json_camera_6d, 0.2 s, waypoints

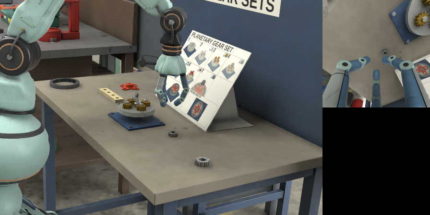R 23 -21 1610, -6 95 32, 60 -22 76, 33, tips 0 -25 147, 21 12 147, -21 13 146. Base. Camera 619, 5 -95 -32
{"arm": {"position": [0.023, -0.021, 1.610], "rotation": [-0.794, -0.238, 0.559, 0.605, -0.222, 0.765], "gripper": 0.033, "thumb": [0.000, -0.025, 0.147], "index": [0.021, 0.012, 0.147], "middle": [-0.021, 0.013, 0.146]}, "base": [0.000, 0.000, 0.000]}

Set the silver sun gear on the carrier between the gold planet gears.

{"arm": {"position": [0.050, -0.005, 1.569], "rotation": [-0.779, -0.236, 0.581, 0.626, -0.220, 0.748], "gripper": 0.033, "thumb": [0.000, -0.025, 0.147], "index": [0.021, 0.012, 0.147], "middle": [-0.021, 0.013, 0.146]}, "base": [0.000, 0.000, 0.000]}
